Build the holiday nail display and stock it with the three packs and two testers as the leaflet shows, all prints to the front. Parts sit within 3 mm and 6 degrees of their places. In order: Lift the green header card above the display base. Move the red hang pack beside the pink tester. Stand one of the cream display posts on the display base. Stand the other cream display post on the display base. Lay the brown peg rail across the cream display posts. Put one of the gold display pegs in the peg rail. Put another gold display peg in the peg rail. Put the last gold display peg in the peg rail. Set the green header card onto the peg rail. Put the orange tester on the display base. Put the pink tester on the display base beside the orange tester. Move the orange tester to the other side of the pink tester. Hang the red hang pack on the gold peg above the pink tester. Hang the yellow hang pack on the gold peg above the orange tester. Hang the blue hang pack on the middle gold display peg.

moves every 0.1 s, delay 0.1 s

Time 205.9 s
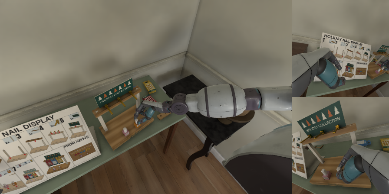C550 R491662345438565456446506584002t522543652i524575655m509555579e639580316 L376637254566564539550501413015t522467653i523416655m509446593e399590107

R500509501
hold
hold
R500501500
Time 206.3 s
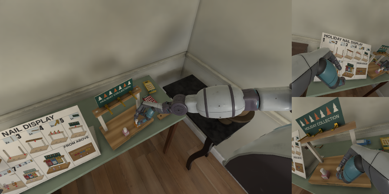C550 R491664345438565456446506584002t522543652i524575655m509555579e638581317 L376637254566564539550501413015t522467653i523416655m509446593e399590107

R500501500
Rt502507498i501493498
Rt500502499i500498499
Rt500499500i500501500
hold
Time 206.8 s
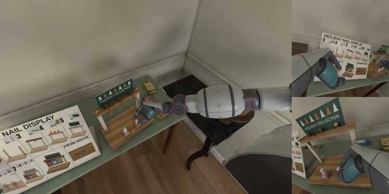C550 R491664345438565456446506584003t522542653i524575654m509555579e638581317 L376637254566564539550501413015t522467653i523416655m509446593e399590107

Ri500501500
Rt500499500i500501500
Rt500497500i500503500
Rt500492500i499508500m500499504
Rt499489500i498510500m500498508
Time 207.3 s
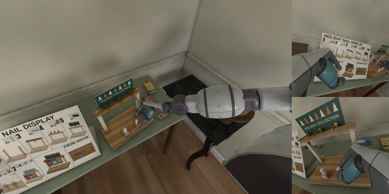C550 R491664345438565456446506584007t522539653i524578655m509555579e638581317 L376637254566564539550501413015t522467653i523416655m509446593e399590107

Rt499487500i498511500m500498509
Rt499488500i498511500m500500508
Rt500488500i499511500m500501506
Rt500488500i499511500m500501504
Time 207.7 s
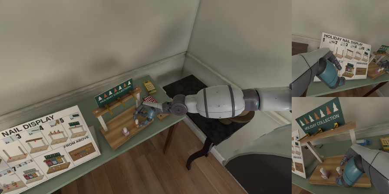C550 R491664345438565456446506584028t521524653i522592655m509554589e638581317 L376637254566564539550501413015t522467653i523416655m509446593e399590107

Rt501488500i500511500
Rm500500501
hold
hold
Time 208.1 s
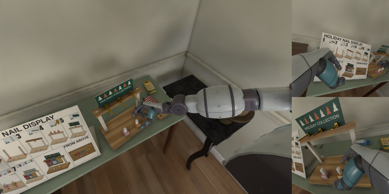C550 R491664345438565456446506584047t522512653i522604655m509554592e638581317 L376637254566564539550501413015t522467653i523416655m509446593e399590107

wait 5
R501498501
R508490506
R516481511
R526476517500504500500
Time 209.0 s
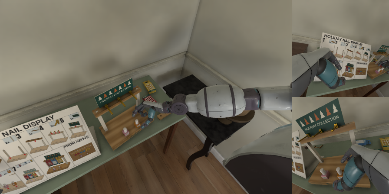C550 R492662346438565456446506584048t522511653i522605655m509554592e639579317 L376637254566564539550501413015t522467653i523416655m509446593e399589107

R532479518500508499500
R527490513500510499500
R517500507500510500500
R512506505500510500500
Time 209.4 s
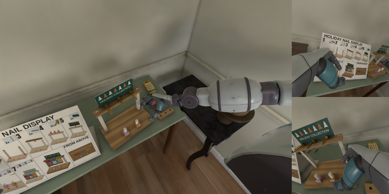C550 R504654353435566462455506589048t522511653i522605655m509554592e646569311 L376637254566564539550501413015t522467653i523416655m509446593e399590107

R512506506501511499500e510513479
R513506505501511499500
R514505505501511499500
R514507505500511499500e508511481
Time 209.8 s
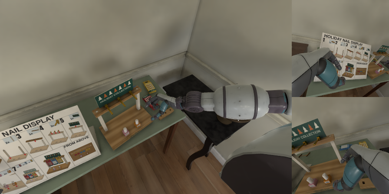C550 R509657355430566472468506595048t522511653i522605655m509554592e651574303 L376637254566564539550501413015t522467653i523416655m509446593e399590107

R514507507501513499500e506510483
R515509511501516499500e505513482
R513509515501519499500e502522480
R508507520501520499500
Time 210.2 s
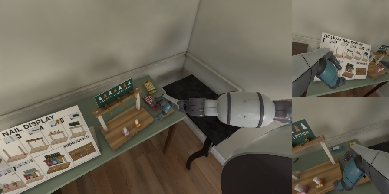C550 R515660359428568486487506599048t522511653i522605655m509554592e654579295 L376637254566564539550501413015t522467653i523416655m509446593e399590108

R502504521501521499500
R498502520501521498500
R496501516501520498500
R495500514501520498500
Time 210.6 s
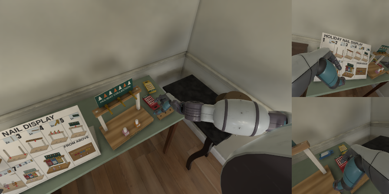C550 R517662368428569508516505598048t522511653i522605655m509554592e651592289 L376637254566564539550501413015t522467653i523416655m509446593e399590108

R494500513501520498500
R493500513501520498500e471544494
R492500514501520498500e467544497
R491500515501520498500e462544499
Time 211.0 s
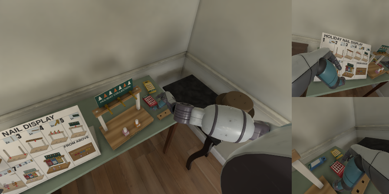C550 R516662375435570529544503590048t522511653i522605655m509554592e641609285 L376637254566565539550501413015t522467653i523416655m509446593e399590108

R490500516501520498500e457543501
R489499517501520498500e453541503
R488502518500520498500e449538505
R488507520500519498500e447535507
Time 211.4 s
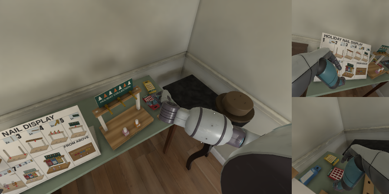C550 R514662383448571547568501573048t522511653i522605655m509554592e625626285 L376637254566565539550501413015t522467653i523416655m509446593e399590107

R488512517501515498500e455527506
R490521511500508498500e471518502
R493519506500503499500e485509500
R497512501
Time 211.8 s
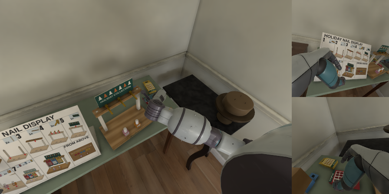C550 R511667391460572557582499558048t522511653i522605655m509554592e609637287 L376637254566564539550501413015t522467653i523416655m509446593e400589107

hold
hold
hold
hold
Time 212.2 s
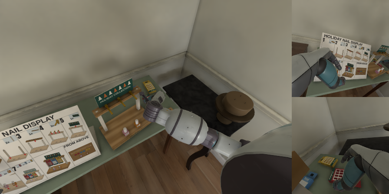C550 R510670391461572558582499557048t522511653i522605655m509554592e607638287 L376637254566564539550501413015t522467653i523416655m509446593e399590107

hold
R498508502
R496516504
R496518505
R497515505500500501500
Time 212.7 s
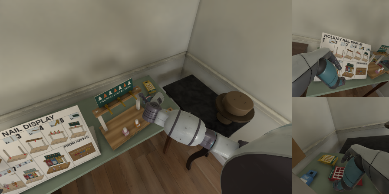C550 R509674392461572557582499557048t522511653i522605655m509554592e605639286 L376637254566565539550501413015t522467653i523416655m509446593e399590107

R498513503
R498510502e498500501
R499505501
hold
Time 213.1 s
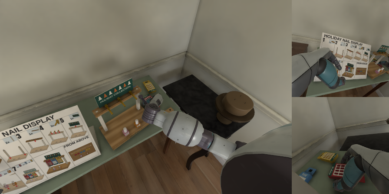C550 R508679394460571558582500557048t522511653i522605655m509554592e603640286 L376637254566564539550501413015t522467653i523416655m509446593e399590108

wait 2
Rt500504500i500498500
Rt500507500i500495500
hold
Rt500505500i500495500
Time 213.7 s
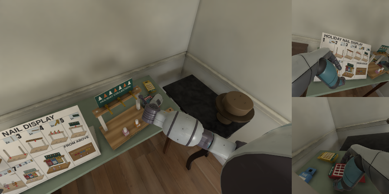C550 R508679394460572557582500557044t522514653i522603655m509554592e603640286 L376637254566564539550501413015t522467653i523416655m509446593e399590108

Rt500504500i500495500
Ri500495500
Rt500503500i500495500
Rt499503500i500495500
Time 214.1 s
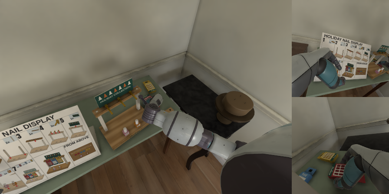C550 R508679394460572557582500557036t522519653i522597655m509554592e603640286 L376637254566564539550501413015t522467653i523416655m509446593e399590108

Rt500501500i500498500
Rt500506500i500494499m500500498
Rt501511499i501490499m500499496
hold
R500498500t501513499i502488499m500500496
R500486500m500500496
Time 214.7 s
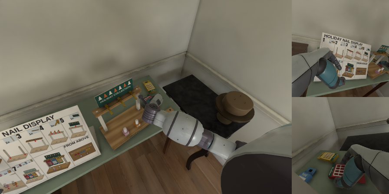C550 R508679394460572557582500557032t522521653i521594655m509553589e603640286 L376637254566564539550501413015t522467653i523416655m509446593e399590108

R501473498501499499500m500500496
R506467489503495496500i501487498m500500496e520488503
R511469478505491493500e534481500
R512477476507488491500m500500496
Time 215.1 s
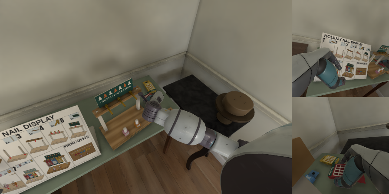C550 R509670391460572558580496560032t522522653i522594655m509554584e607638287 L376637254566564539550501413015t522467653i523416655m509446593e400590107

R509486479508486490500
R506492484509486490500
R504494487509486490500m500501498
R503495490509486489500e526477503
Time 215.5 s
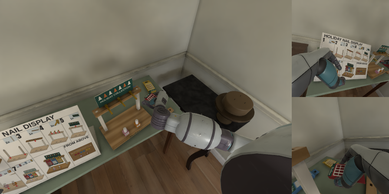C550 R513662383460571558566478572032t522521653i521594655m509554580e621629286 L376637254566564539550501413015t522467653i523416655m509446593e399590108

R502495491509485489500
R502496492508486490500
R502497492508486490500
R501497492509486490500
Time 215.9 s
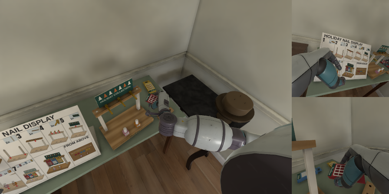C550 R514660379459570559545459580032t522521653i521594655m509555579e631620287 L376637254566564539550501413015t522467653i523416655m509446593e399590108

R500496493509486490500
R500496493508485489500
R500496494508485489500e517476507
R501497494509486490500e515477507
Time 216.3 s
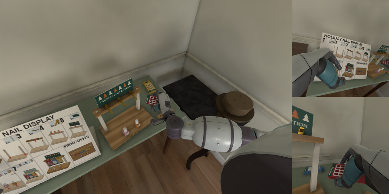C550 R514659375458569559520444580032t522521653i521594655m509555579e638612288 L376637254566564539550501413015t522467653i523416655m509446593e399590108

R500497492509486490500
R500496491508486490500
R500496491508486490500
R499496490508486490500
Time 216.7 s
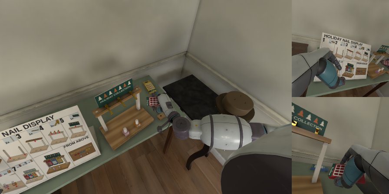C550 R514657372457569559494433574032t522521653i521594655m509555579e644602290 L376637254566564539550501413015t522467653i523416655m509446593e399590107

R499496489508485489500
R499496488508485489500
R499496488508486490500
R499496487509486490500
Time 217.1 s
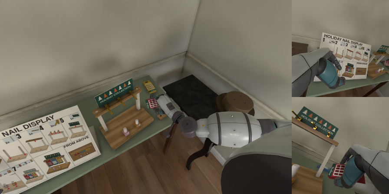C550 R514655367456569558468428561032t522521653i521594655m509555579e649594291 L376637254566564539550501413015t522467653i523416655m509446593e399590107

R499495486509486489500
R498495484508486489500
R497495483508486489500
R497495482508486490500
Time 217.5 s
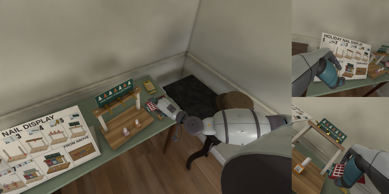C550 R513653361455568558445428543032t522521653i521594655m509555579e652586292 L376637254566564539550501413015t522467653i523416655m509446593e399590107

R497494481508486490500
R496494480508485489500
R494494479508485489500
R493495479508486489500
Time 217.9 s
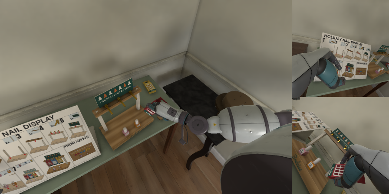C550 R512651352454568557427435520032t522521653i521594655m509555579e655579293 L376637254566564539550501413015t522467653i523416655m509446593e399590107

R491495479508486489500
R489494480508486489500
R486494481508486489500
R485495483507487490500
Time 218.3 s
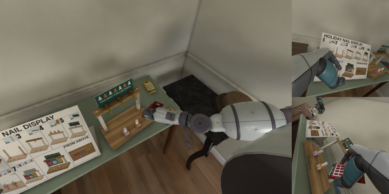C550 R508649343454569556415447496032t522521653i521594655m509555579e656574295 L376637254566564539550501413015t522467653i523416655m509446593e399590107

R483496484506488491500
R483497485506490492500
R484497487505491493500
R485497489504491493500
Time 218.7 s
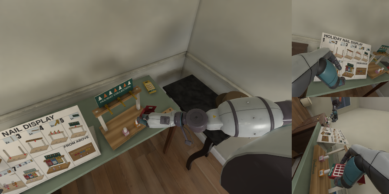C550 R501647336454569556411460476032t522521653i521594655m509555579e653573300 L376637254566565539550501413015t522467653i523416655m509446593e399590107

R484497490504491493500e487495522
R482497489504492493500
R481498489504492494500
R481498491505492494500e481496526
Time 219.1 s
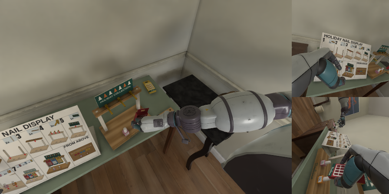C550 R494646331454570554412470463032t522521653i521594655m509555579e647571310 L376637254566565539550501413015t522467653i523416655m509446593e399589107

R478498489505491493500e476498528
R472497486506489491500e468498535
R466496485507488490500e459496542
R463497487506488490500e451492546
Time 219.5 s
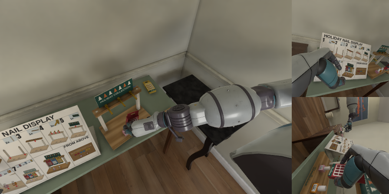C550 R484645327453570554416483449032t522521653i521594655m509555579e637571322 L376637254566565539550501413015t522467653i523416655m509446593e399590108

R465497494505489491500e450487543
R473498506503493494500
R482499512
R492499509
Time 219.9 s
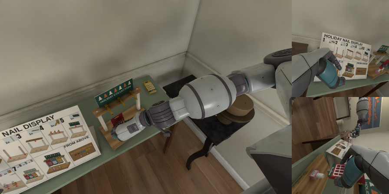C550 R470644324454571553423497436032t522521653i521594655m509555579e619567339 L376637254566564539550501413015t522467653i523416655m509446593e400590107

R499499502500500500500
hold
hold
hold
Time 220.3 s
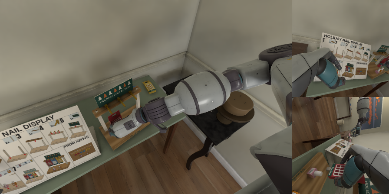C550 R468644327454571553423498436032t522521653i521594655m509555579e616566341 L376637254566565539550501413015t522467653i523416655m509446593e399590107

R495501504501501499500
R491502508501502499500
R489502511501501499500
R489500513
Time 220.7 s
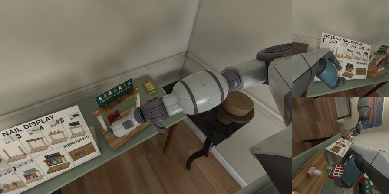C550 R466644329455571554422499437032t522521653i521594655m509555579e613567342 L376637254566564539550501413015t522467653i523416655m509446593e399590108

R490499512
R493501509
R496500504
hold
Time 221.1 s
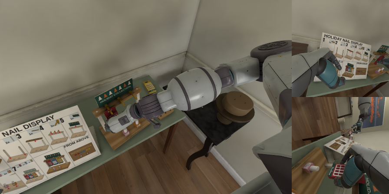C550 R462644333456571555422500437032t522521653i521594655m509555579e609566345 L376637254566564539550501413015t522467653i523416655m509446593e399590107

R500500500
hold
hold
hold
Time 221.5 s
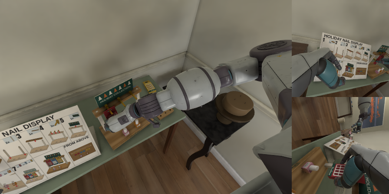C550 R462644334456571555422500437032t522521653i521594655m509555579e609566345 L376637254566564539550501413015t522467653i523416655m509446593e399590107

R499502500t499510498i501490499m500501500
R499505500499501500500t499509499i501492499
Rt499508499i501493499
Rt500507499
Rt501506499i501494499
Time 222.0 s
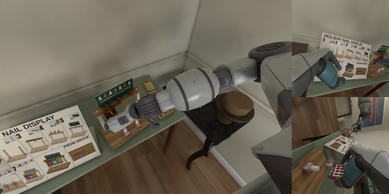C550 R461646334456572554422499438033t521521653i521594655m509556579e609567345 L376637254566564539550501413015t522467653i523416655m509446593e399590107

Rm500500501
hold
Rm500500502
Rt501506500i501495500
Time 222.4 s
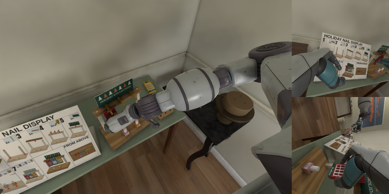C550 R461646334456571554422499438034t521521653i522594654m509556580e609567345 L376637254566564539550501413015t522467653i523416655m509446593e399590107

hold
Rm500499501
R500499500
R500498500499500501500
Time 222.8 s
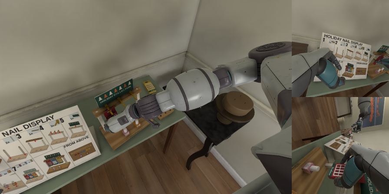C550 R461646334456571554422499438034t521521653i522595655m509555581e609567345 L376637254566564539550501413015t522467653i523416655m509446593e399590107

R501500500
R501502501499501501500
R501502501
hold
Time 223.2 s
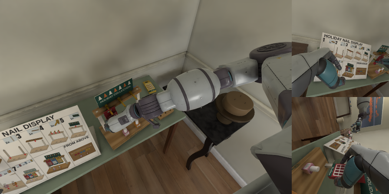C550 R462646334456572554421497438033t521521653i522595655m509555582e610567344 L376637254566564539550501413015t522467653i523416655m509446593e399590107

hold
hold
hold
Rt500502500i500497500m500500501
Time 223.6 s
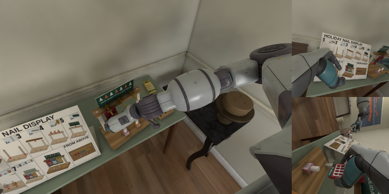C550 R462646334456572554421497439033t522521653i522595655m509555582e610568344 L376637254566564539550501413015t522467653i523416655m509446593e399590107

Rt499500500i500499500m500500499
Rt500499500i500501500m500500499
Rm500500499
Rt500499500i500501500
Ri500501500m500500501
